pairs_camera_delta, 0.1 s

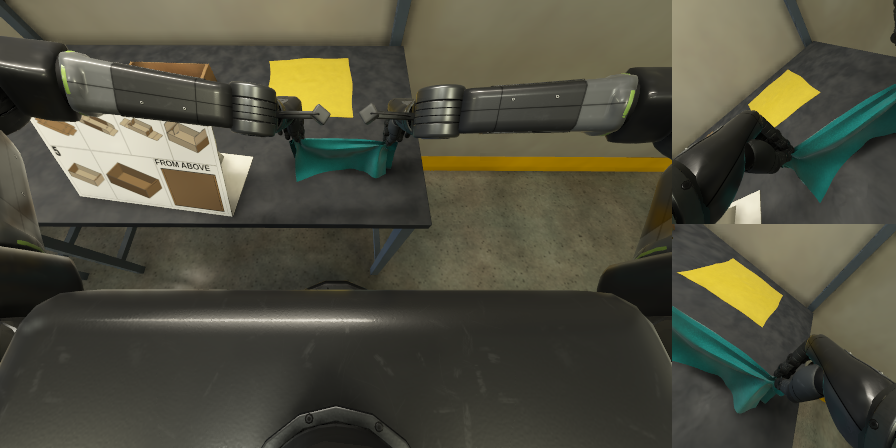R 128 -207 587, -6 31 95, -2 -95 31, 0, tips 14 39 124, 21 51 126, 6 51 125, -13 47 121, -28 49 110. L -92 -213 591, 7 31 95, -9 95 -30, 0, tips 13 -44 124, 22 -50 126, 2 -52 127, -12 -47 122, -28 -49 109. Base. Head 0 66. Camera 573, 0 -39 -92

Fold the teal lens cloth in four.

R: position x=+0 y=-3 z=-2 rotation rx=+0.4 ry=+0.0 rz=+0.0 grip=+1 thumb thumb_x=+7 thumb_y=+41 thumb_z=-24 index index_x=-3 index_y=-26 index_z=-13 middle middle_x=-1 middle_y=-12 middle_z=-7 ring ring_x=+0 ring_y=+1 ring_z=+1 little little_x=+0 little_y=+1 little_z=+0 | L: position x=+0 y=-3 z=-2 thumb thumb_x=+9 thumb_y=-39 thumb_z=-25 index index_x=-4 index_y=+27 index_z=-14 middle middle_x=+3 middle_y=+16 middle_z=-9 ring ring_x=+0 ring_y=-1 ring_z=+0 little little_x=+1 little_y=-1 little_z=+0 | base forward=+0 left=+0 turn_left=+0.0
